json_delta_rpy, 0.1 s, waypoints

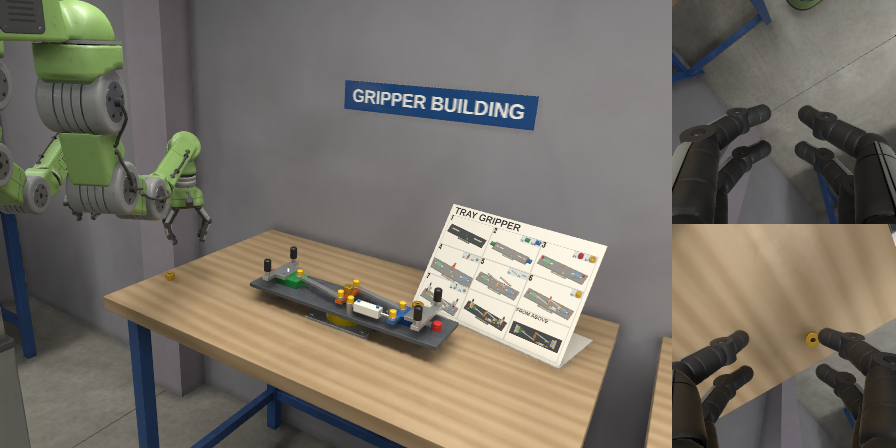R 514 60 994, 0 0 -100, -84 54 0, 59, tips 18 -37 146, 18 38 147, -18 38 147, -18 -38 146. L 425 402 1010, 0 0 -100, -83 55 0, 23, tips 19 19 146, 18 -19 146, -18 -19 146, -18 18 146. Base. Camera -465 -1075 1534, 80 52 -32, 56 -83 4

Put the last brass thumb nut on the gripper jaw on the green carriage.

{"right": {"position": {"x": -19.5, "y": 51.8, "z": -39.1}, "rotation": {"roll": 0.0, "pitch": 0.2, "yaw": 13.3}, "thumb": {"thumb_x": 0.0, "thumb_y": -0.5, "thumb_z": 0.0}, "index": {"index_x": 0.0, "index_y": -0.1, "index_z": 0.0}, "middle": {"middle_x": 0.0, "middle_y": 0.9, "middle_z": 0.0}, "ring": {"ring_x": 0.0, "ring_y": -0.3, "ring_z": 0.0}}, "left": {"position": {"x": 0.4, "y": -0.5, "z": 0.0}, "grip": 0.17, "thumb": {"thumb_x": 0.0, "thumb_y": 0.1, "thumb_z": 0.0}, "index": {"index_x": 0.0, "index_y": -0.6, "index_z": -0.1}, "middle": {"middle_x": 0.0, "middle_y": -0.1, "middle_z": -0.1}, "ring": {"ring_x": 0.0, "ring_y": -0.9, "ring_z": 0.0}}, "base": {"forward": 0.1, "left": -0.4, "turn_left": 0.0}}
